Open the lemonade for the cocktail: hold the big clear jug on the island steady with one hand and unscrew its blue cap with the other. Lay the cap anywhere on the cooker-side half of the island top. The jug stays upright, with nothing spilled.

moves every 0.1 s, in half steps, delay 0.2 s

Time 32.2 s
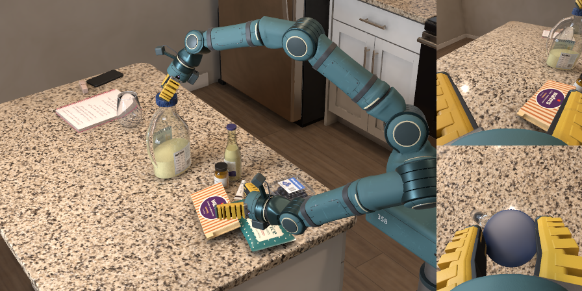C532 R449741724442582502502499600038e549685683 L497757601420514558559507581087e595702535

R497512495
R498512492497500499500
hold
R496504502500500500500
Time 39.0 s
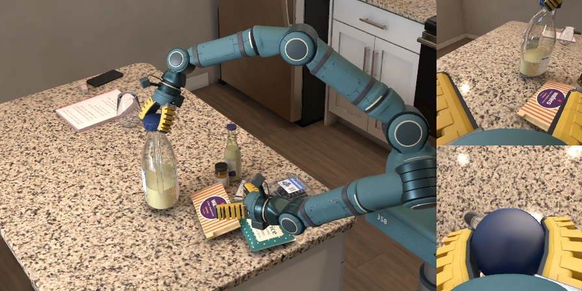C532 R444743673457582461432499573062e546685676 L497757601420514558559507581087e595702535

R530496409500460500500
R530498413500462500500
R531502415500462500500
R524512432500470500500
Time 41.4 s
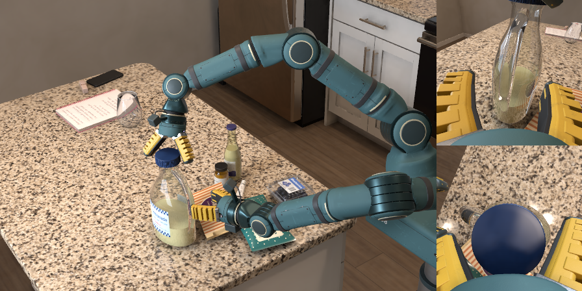C532 R456749639484589458409503542083e545683663 L479769615420514558559507580061e582720550

R500498500531532478500 L469508522500500500495
R500500500529530478500 L474506520
R501498502527528482500 L480504514
R500498500522524487500 L490504507
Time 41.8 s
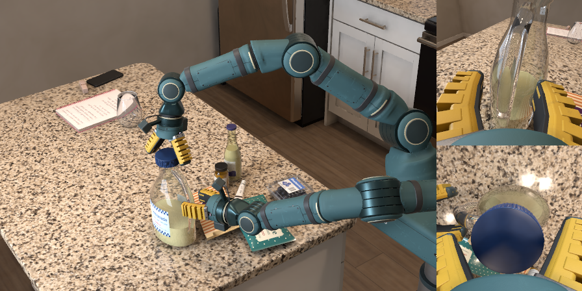C532 R456749640490598482423504563083e543684653 L472771620420514558559507580051e579727557

R500500500515516490500
R500502500508508494500
L500500500
R500500500
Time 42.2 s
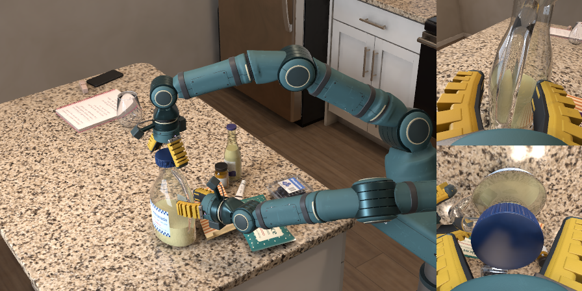C532 R456749640499600499435500576083e540689646 L470772622420514558559507580051e578730560

hold
hold
R498498496 L499500498
R497498495500500500460 L498500496500500500460
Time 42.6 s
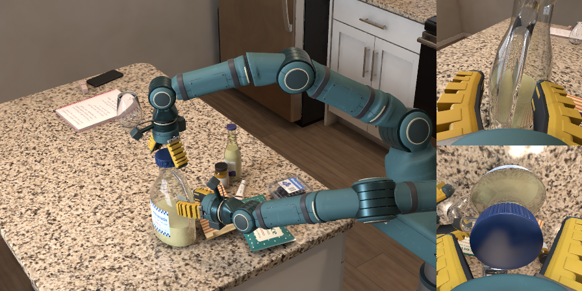C532 R456749640500600500436500576083e539690645 L470772622420514558559507580051e578730560

R497500495500500500460 L498500496500500500460
R499500498500500500460 L499500498500500500460
R500500500 L500500500500500500460
R500500500500500500460 L500500500500500500472
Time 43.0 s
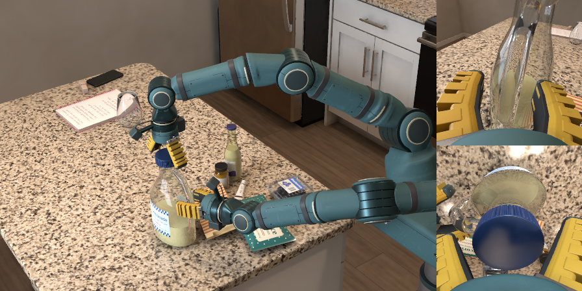C532 R455748639500600500436500576083e539690645 L469772621420514558559507580048e578730559

R500500500500500500460
R498500501500500500490
R498504501500500500490
R500510500500498500490
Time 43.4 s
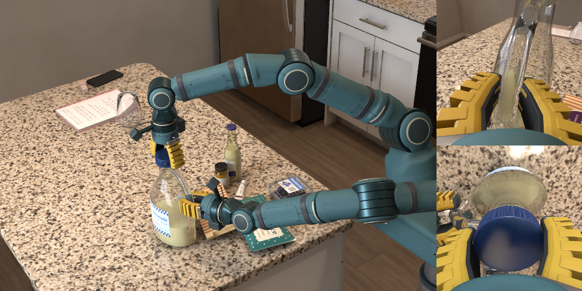C532 R455749639500600500436500576061e539690644 L469772621420514558559507580017e578730559

R501512502500486500500
R498512501500470500500
R498512501502448499500
R498512501502430499500
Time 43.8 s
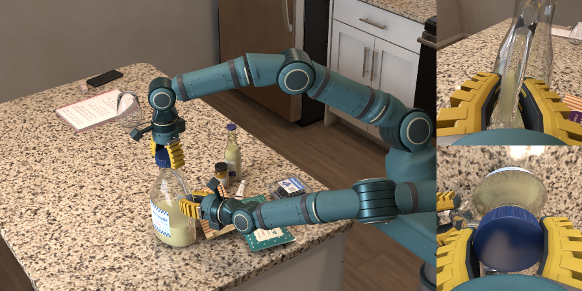C532 R455749639499600500434500575060e539690645 L470772621420514558559506580017e578730559

R499512503502414499500
R499512503502404499500
R499510503502396499500
R499508503502390499500e496504524
